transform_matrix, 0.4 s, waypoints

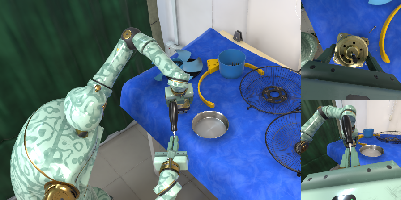R 569 38 154, 0 100 -4, 99 0 10, 5. L 554 329 51, -9 33 -94, 97 23 -1, 85. Camera 741 -851 1253, -18 69 -70, 98 14 -12
right matrix: -0.104 0.995 -0.001 0.569 0.035 0.005 0.999 0.038 0.994 0.104 -0.035 0.154; gripper: 0.005
left matrix: -0.216 0.973 -0.085 0.554 0.914 0.232 0.334 0.329 0.345 -0.006 -0.939 0.051; gripper: 0.085

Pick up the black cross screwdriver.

right matrix: -0.105 0.994 -0.001 0.569 0.033 0.005 0.999 0.038 0.994 0.105 -0.033 0.154; gripper: 0.000
left matrix: -0.215 0.973 -0.087 0.554 0.913 0.232 0.334 0.329 0.345 -0.007 -0.938 0.052; gripper: 0.110
